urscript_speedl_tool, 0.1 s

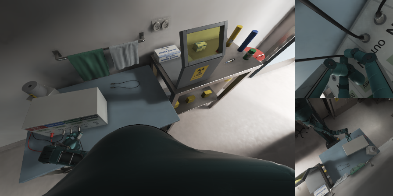R -451 739 169, -17 64 75, -15 -77 63, 16, tips 0 29 105, 8 5 152, -8 5 152. Base. Camera 793, 0 86 52, 100 0 0

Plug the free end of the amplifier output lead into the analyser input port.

speedl(in_tool([0.000, 0.000, 0.000, 0.00, 0.00, 0.00]), a=5)
rq_move(254)
set_thumb([0.000, 0.000, 0.000])
set_index([-0.019, -0.010, -0.013])
set_middle([0.018, -0.019, -0.013])
set_base([0.000, 0.000, 0.00])
